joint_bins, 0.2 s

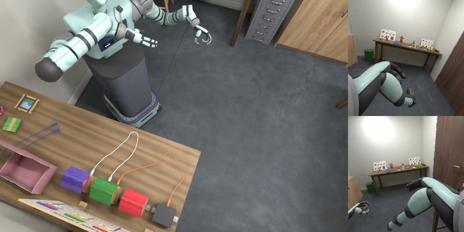R joints 126 58 -67 137 -135 75 -55, 341 72 423, 6 79 -61, 100 -3 6, 81, tips 13 -10 103, 18 89 104, 3 90 105. L joints -2 31 36 139 74 -86 95, 420 378 201, 60 -60 -53, -71 -71 1, 17, tips 14 -19 90, 14 -60 92, 5 -37 63. Torso joints 223. Base. Camera 948 -325 1210, -28 26 -92, 67 74 0

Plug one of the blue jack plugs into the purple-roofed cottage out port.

105 127 145 127 160 113 141 255 128 128 128 128 128 128 128 128 128 128 128 128 128 128 128 128 55 128 128 128 128 128 128 128 128 128 128 128 128 128
